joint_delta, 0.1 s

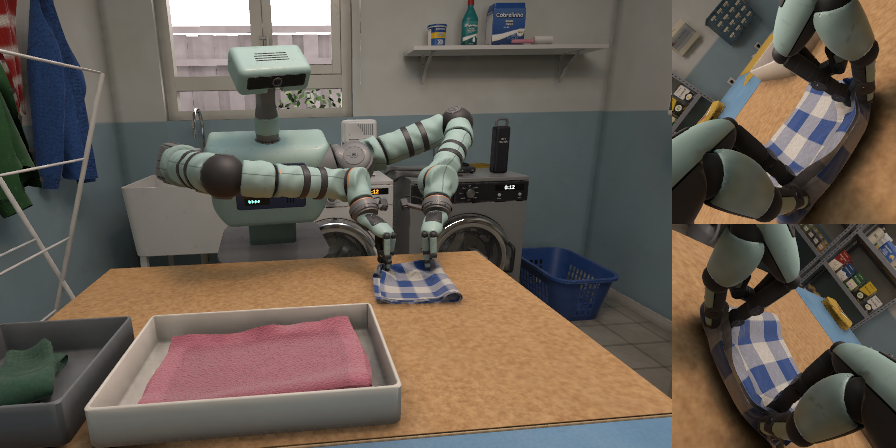R joints 113 2 -81 86 77 -105 129, 462 225 851, 18 3 -98, 95 25 18, 0, tips 13 30 105, 15 43 105, 6 37 56. L joints 53 114 -53 133 67 -25 48, 475 317 851, 17 -6 -98, -89 42 -18, 0, tips 14 -31 105, 15 -44 106, 6 -37 56. Torso joints 129. Base. Camera 1258 -21 1161, -95 17 -25, 18 98 -2

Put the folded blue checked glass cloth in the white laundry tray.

R522505517481523486471500t502520492i503483492m500500498 L518506526495562470466500t500481492i502517492m500500498 B500500500
